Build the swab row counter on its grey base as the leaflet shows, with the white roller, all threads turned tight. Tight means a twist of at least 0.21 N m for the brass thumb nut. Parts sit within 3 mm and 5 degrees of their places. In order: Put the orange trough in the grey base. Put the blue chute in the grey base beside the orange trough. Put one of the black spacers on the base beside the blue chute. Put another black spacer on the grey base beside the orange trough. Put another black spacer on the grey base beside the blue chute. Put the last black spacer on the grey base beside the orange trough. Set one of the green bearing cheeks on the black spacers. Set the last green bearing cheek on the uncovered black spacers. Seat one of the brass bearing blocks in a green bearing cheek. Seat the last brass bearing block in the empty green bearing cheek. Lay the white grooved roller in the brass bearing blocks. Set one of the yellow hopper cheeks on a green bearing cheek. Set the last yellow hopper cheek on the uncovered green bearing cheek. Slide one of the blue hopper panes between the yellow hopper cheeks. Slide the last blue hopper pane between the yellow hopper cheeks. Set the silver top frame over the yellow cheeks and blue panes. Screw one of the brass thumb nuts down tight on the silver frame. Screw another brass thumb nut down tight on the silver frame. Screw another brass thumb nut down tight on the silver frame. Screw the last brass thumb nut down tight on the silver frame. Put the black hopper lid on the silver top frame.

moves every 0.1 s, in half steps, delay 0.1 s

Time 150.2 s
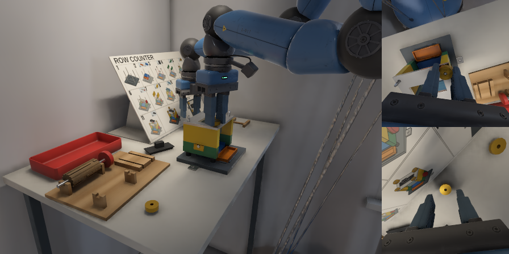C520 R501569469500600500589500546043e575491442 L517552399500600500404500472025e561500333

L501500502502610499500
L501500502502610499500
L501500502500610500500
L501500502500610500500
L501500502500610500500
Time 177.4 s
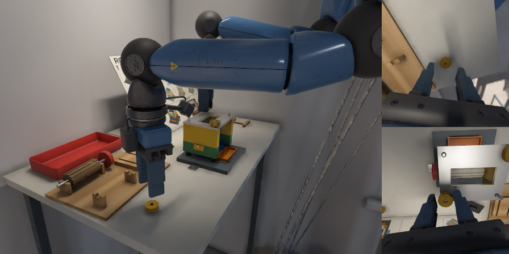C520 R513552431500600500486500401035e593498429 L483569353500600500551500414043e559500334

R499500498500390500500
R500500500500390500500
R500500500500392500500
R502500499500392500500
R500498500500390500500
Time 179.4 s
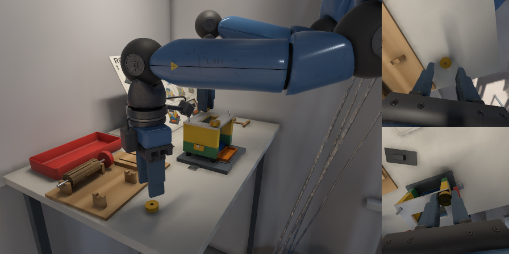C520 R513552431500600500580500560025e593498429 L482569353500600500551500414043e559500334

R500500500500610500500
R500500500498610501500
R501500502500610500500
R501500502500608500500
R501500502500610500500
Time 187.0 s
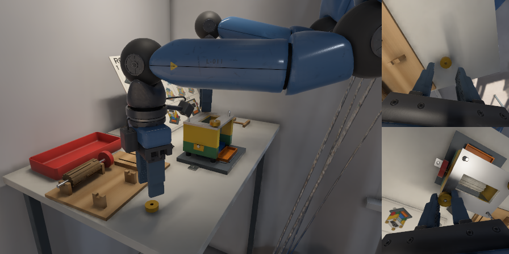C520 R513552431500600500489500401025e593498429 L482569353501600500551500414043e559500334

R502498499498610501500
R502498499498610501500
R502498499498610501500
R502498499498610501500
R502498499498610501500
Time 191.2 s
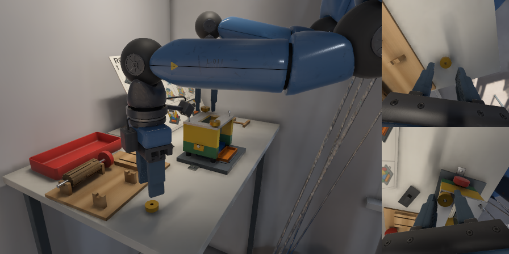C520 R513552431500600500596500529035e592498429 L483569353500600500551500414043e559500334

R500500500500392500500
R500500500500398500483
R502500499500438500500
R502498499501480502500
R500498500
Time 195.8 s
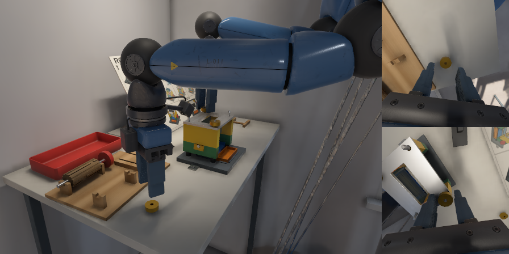C520 R513552431500600500417500555035e593498429 L482569353500600500551500414043e559500334

R500498500500388500500
R500498500500388500500
R500500500500390500500
R500500500500390500500
R500500500500388500500
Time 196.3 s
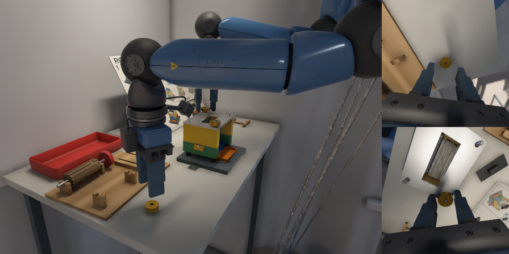C520 R513552431500600500412500453035e593498429 L483569353500600500551500414043e559500334

R500498500500388500500
R502498499500390500500
R502500499501390502500
R500500500501390502500
R500500500502390499500
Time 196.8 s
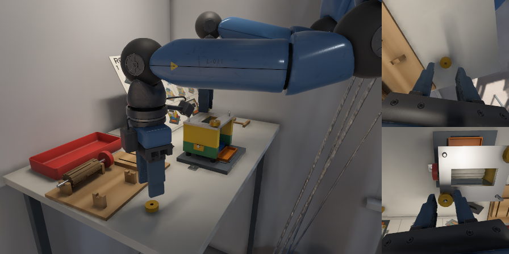C520 R513552431499600500499500400035e593498429 L483569353500600500551500414043e559500334

R500500500502388499500
R500500500500388500500
R500500500500390500500
R500500500500390500500
R500498500500390500500
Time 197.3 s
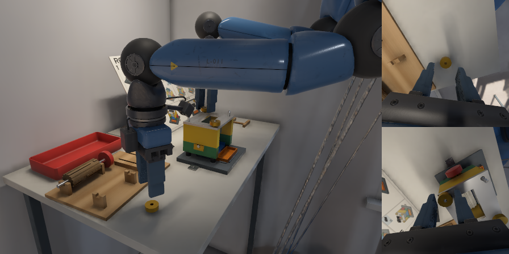C520 R513552431500600500581500442035e593498429 L482569353500600500551500414043e559500334

R500498500503388501500
R500500500501396502494
R502500499500436500500
R502500499500480500494
R500500500500498500494
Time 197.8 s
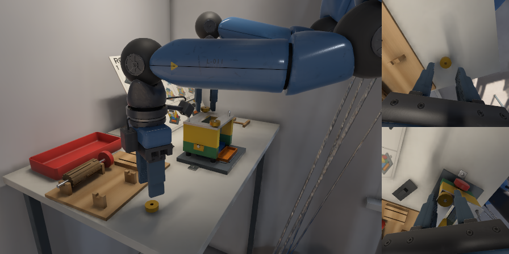C520 R513552431500600500598500520029e593498429 L483569353500600500551500414043e559500334

hold
R501500502500500500494
hold
R501500502500500500494
R501500502500508500500
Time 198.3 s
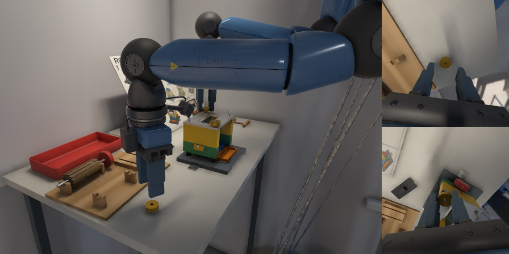C520 R513552431499600500598501520025e593498429 L482569353500600500551500414043e559500334

R501500502500548500500
R501500502500592500500
R501500502500610500500
R501500502500612500500
R503500501500614500500
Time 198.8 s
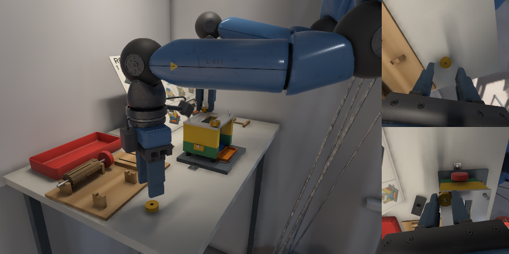C520 R513552431500600500577501436025e593498429 L482569353501600500551500414043e559500334

R503500501500614500500
R503500501498612501500
R503500501498614501500
R503500501498614501500
R503500501499614498500
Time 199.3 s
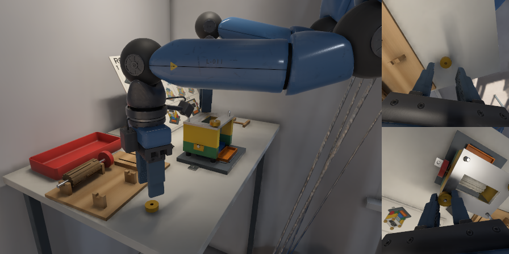C520 R513552431499600500480500402025e593498429 L482569353501600500551500414043e559500334

R502500499497614499500
R502500499498614501500
R502500499498612501500
R502500499498612501500
R502500499498612501500
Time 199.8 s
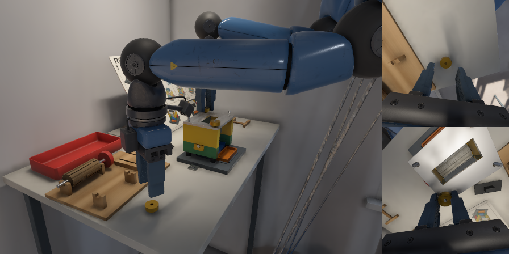C520 R513552431500600501404500472025e593498429 L482569353500600500551500414043e559500334

R502500499498612501500
R502500499498612501500
R501500497498612501500
R501500497498612501500
R502500499500614500500
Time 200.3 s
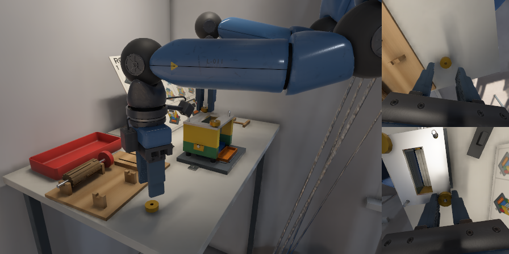C520 R513552431500600500421500562027e593498429 L483569353500600500551500414043e559500334

R502500499500616500500
R502500499500606500494
R502500499500566500500
R500500500500524500500
hold
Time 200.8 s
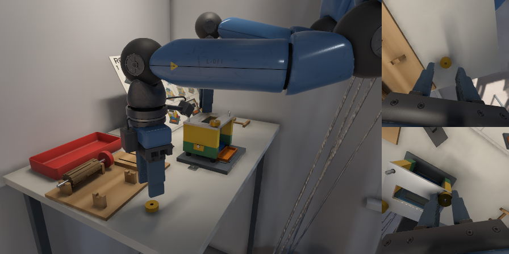C520 R513553431500600500483500598026e593498429 L483569353500600500551500414043e559500334

R500500500500502500494
hold
hold
R500500500500500500510 L500514500
L500530500
L502540499
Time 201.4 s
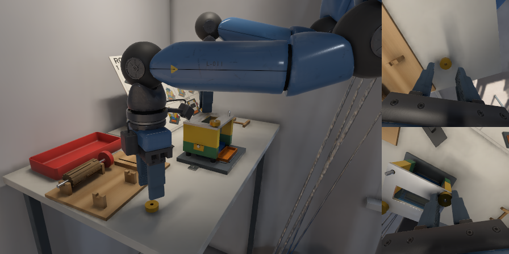C520 R513553431500600500482500598026e593498429 L483573353501600500551500414043e559500334

R500496500 L502544499
R500478500500498500500 L500536500
R500460504500492500507 L500522500501500502494
R501462520500468500500 L500510500
R504476534500444500500 L500502500500500500494
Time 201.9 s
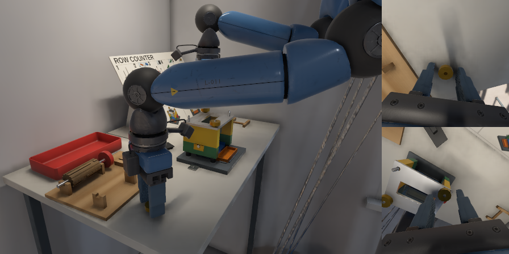C520 R513546433500600500471500596043e592498430 L483581353500600500551500414043e558500335

R505494540500434500500
R503508541500430500500 L500498500500500500494
R503516541500430500500
R503516541502430499500
R503516541502430499500 L500500500500500500494
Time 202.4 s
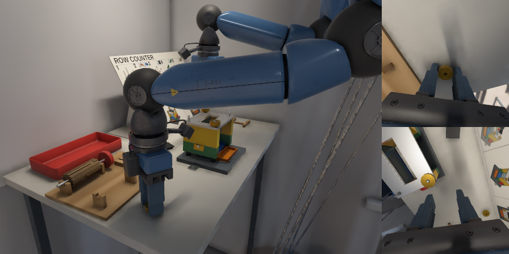C520 R514548445500600500415500552043e593498432 L483580353500600500551500414027e557500335

R503516541500430500500
R503516541500432500500 L500500500500500500494
R503514541501432502500
R503514541501430502500 L500500500500500500494
R505516540502430499500
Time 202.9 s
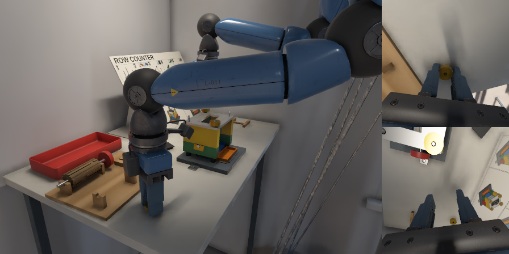C520 R515552456499600499400499495043e592498434 L483580353500600500551500414026e557500335

R503516541502430499500
R503516541500430500500
R505516540500430500500
R503514541503430501500
R503514541503432501500
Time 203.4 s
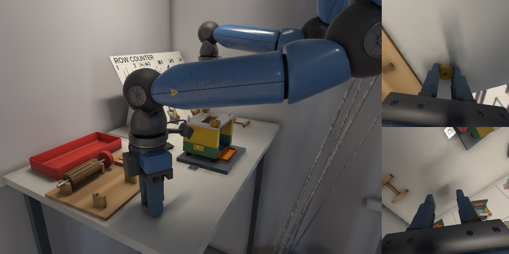C520 R516557468500600500430500428043e591497437 L483580353500600500551500414026e557500335

R503516539500432500500
R503516541500430500500
R503516541502430499500
R503514541502430499500
R505514540500430500500
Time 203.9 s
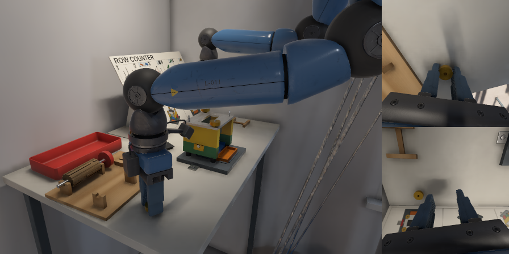C520 R517562480500600500490500401043e587496441 L483580353500600500551500414026e557500335

R505516540500430500500
R503516541503432501500
R503516541503432501500
R503514539500430500500
R503514539500430500500
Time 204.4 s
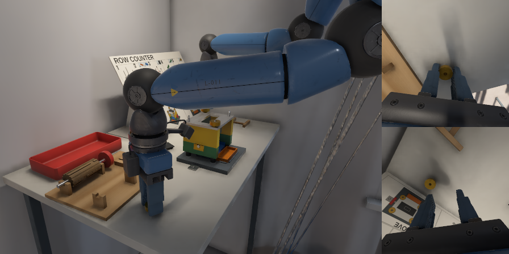C520 R518566490500600500548500412043e584494447 L483580353500600500551500414026e557500335

R504514538502436499500
R502510530502450499500
R503506519500466500500
R500502509501482502500
R501500502
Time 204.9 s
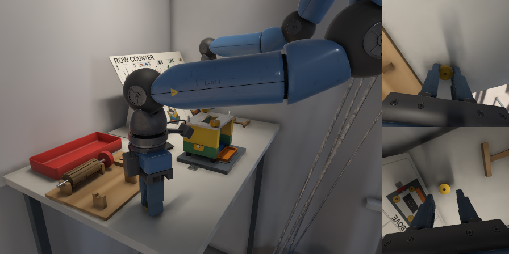C520 R519569497499600500580501440043e582492451 L483580353500600500551500414026e557500335

R502500499500500500500
hold
L501496502
L501482506500496500500
L507466517500488500500
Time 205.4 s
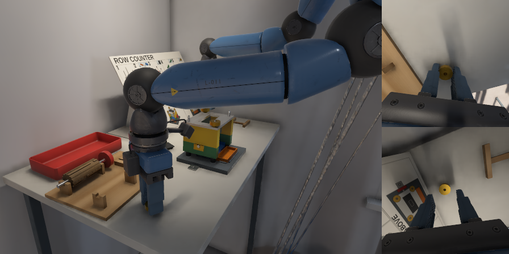C520 R519569497500600500580500439043e582492451 L483578354500600500553500415026e558500335

L515456542500472500500
L524450567500454500500
L527448581499446498500
L527448585499444498500
L527448585502442499500
